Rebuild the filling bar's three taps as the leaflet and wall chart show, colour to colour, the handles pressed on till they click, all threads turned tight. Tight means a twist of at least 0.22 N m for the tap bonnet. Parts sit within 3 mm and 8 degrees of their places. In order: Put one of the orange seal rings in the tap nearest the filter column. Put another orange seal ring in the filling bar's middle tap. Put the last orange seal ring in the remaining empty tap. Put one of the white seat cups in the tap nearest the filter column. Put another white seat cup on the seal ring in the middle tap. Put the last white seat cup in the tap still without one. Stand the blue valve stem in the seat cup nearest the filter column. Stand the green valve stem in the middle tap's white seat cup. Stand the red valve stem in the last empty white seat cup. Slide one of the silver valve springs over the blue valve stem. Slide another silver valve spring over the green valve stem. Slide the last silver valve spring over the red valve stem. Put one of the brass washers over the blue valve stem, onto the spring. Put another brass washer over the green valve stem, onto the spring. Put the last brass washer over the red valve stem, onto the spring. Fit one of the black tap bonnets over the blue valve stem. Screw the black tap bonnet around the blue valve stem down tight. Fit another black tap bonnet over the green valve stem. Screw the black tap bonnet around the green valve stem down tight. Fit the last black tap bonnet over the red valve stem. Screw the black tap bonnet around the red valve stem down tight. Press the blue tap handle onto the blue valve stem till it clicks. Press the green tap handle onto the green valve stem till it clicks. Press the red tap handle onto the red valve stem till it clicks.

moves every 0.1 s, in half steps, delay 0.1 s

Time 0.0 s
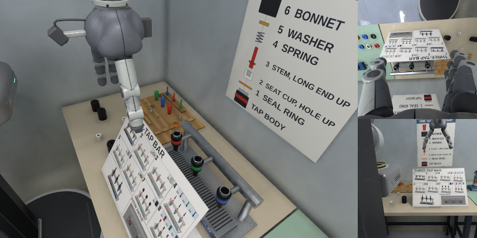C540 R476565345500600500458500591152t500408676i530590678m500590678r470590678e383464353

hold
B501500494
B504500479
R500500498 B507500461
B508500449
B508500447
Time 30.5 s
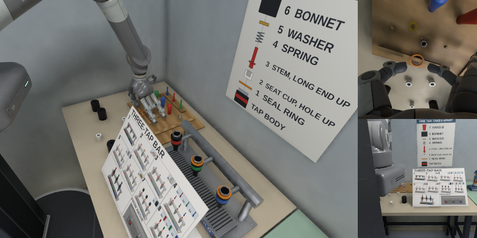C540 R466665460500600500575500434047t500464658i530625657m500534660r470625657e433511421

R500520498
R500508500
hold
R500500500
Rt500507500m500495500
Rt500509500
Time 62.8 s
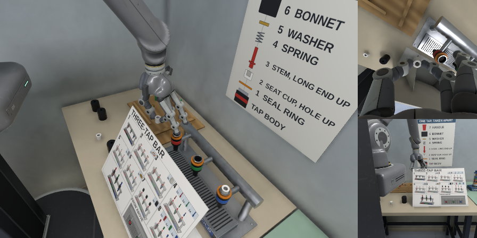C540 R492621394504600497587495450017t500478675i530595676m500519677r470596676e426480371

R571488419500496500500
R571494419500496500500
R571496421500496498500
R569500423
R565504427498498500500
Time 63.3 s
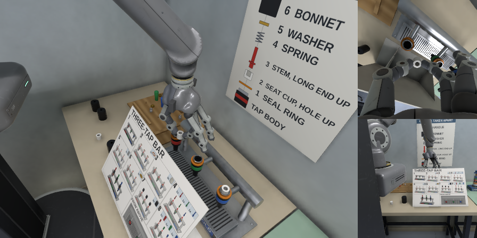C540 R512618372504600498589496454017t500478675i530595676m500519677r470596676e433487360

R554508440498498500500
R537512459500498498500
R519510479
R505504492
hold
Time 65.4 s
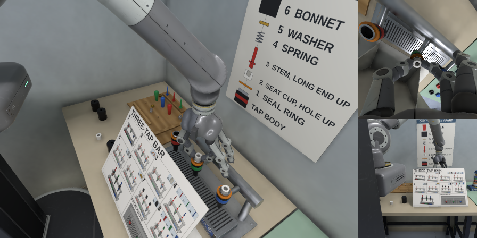C540 R525627358505600498589495456018t500478675i530595676m500519677r470596676e442498354

Rt500497500m500503500
Rt500497500m500504500
Rt500496500i500508496m500505500r500508496
Ri500517491r500517491
Ri500520487m500503500r500517490
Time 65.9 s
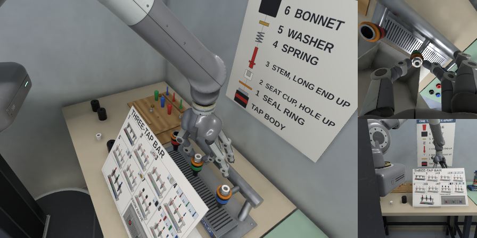C540 R525627358505600498589495456027t500474676i530599674m500524678r470600674e442498354

Rt500498500i500519487r500516489
Ri500513490r500512490
R500490500t500498500i500509493m500502500r500510492
R500474500r500507495
R494452502500502500500i500502498
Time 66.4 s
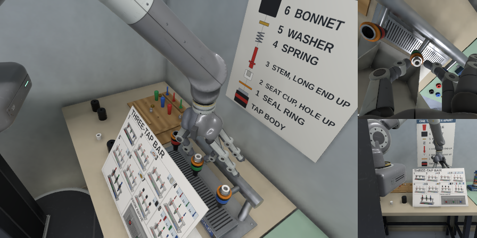C540 R525625358505600498589495455032t500471676i530623659m500527678r470622659e442498354

R483434509500506500500r500501499e468462502
R465424520500512502500i500502498
R448424530500516502500i500503497r500502498
R435432541500516502500
R425442545500518502500r500504496
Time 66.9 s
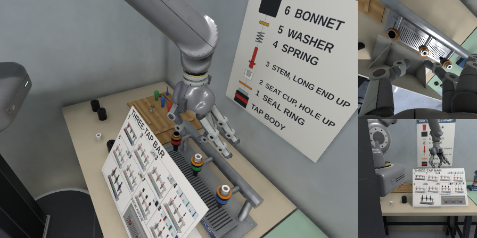C540 R516606363505600498585494447034t500470676i530622659m500528678r470622659e431486357

R419452546500520502500
R415462548500522502500
R411472552500524502500
R412482554500524502500r500504496
R409492552502524504500
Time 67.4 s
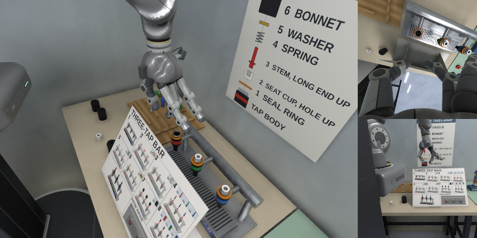C540 R493595376505600496572494430034t500470676i530622659m500528678r470622660e411471365

R409502552502524504500
R409510552500526502500
R411520552500526502500
R413528550500526502500
R415538548500526502500
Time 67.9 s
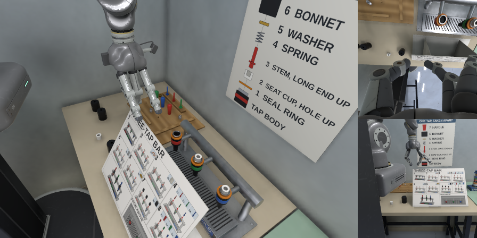C540 R468598391503600496552495415034t500470676i530622659m500528678r470622659e395464370

R419546548500526502500
R423554545500526502500
R427562543500526502500
R433568539500524500500
R438574536500524500500
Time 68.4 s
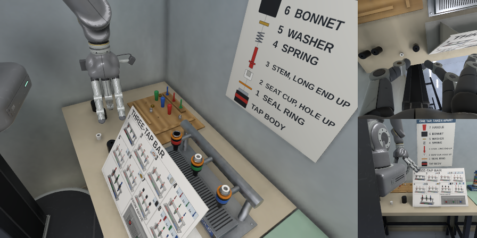C540 R446613403501600495529494404034t500470676i530622659m500528678r470622659e393464376

R440578534502522500500
R446582530502522500500
R452588527500520500500e555540570
R458590527500518500500e552550585
R459592523500518500500e541558599
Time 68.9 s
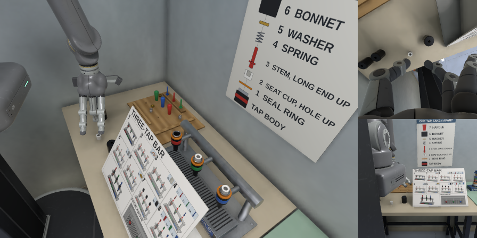C540 R431636412500600494509494401034t500470676i530622659m500528678r470622659e406472391

R465584518500514498500e529560598
R475572514500510498500e518556585
R485550509502508498500e510544561
R492528505e504524536
R496512502e501512516
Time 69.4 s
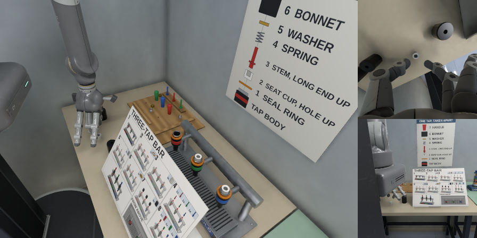C540 R423655416500600494498494400034t500470676i530622659m500528678r470622659e415487414

R498504500500500500500e498504504
hold
hold
hold
hold
R500500500500478500500
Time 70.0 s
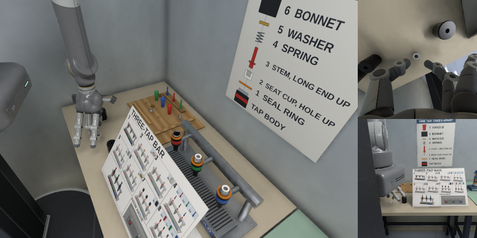C540 R423656416500600494498494400034t500470676i530622659m500528678r470622659e415489416

R500500500502456502500
R500500500502446502500
R502500498502444500500
R500500500502442500500
R498500500502442500500
